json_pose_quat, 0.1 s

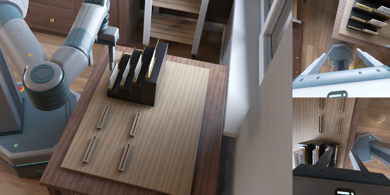R 388 -341 202, 0 0 -100, -91 41 0, 70. L 375 -65 275, 0 0 -100, 0 -100 0, 128. Camera 342 -1225 1047, 16 63 -76, 98 -19 5
{"right": {"position": [0.388, -0.341, 0.202], "rotation": [0.001, 0.542, -0.840, 0.001], "gripper": 0.070}, "left": {"position": [0.375, -0.065, 0.275], "rotation": [0.001, -1.000, -0.001, 0.001], "gripper": 0.128}}

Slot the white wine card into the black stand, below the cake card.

{"done": true}
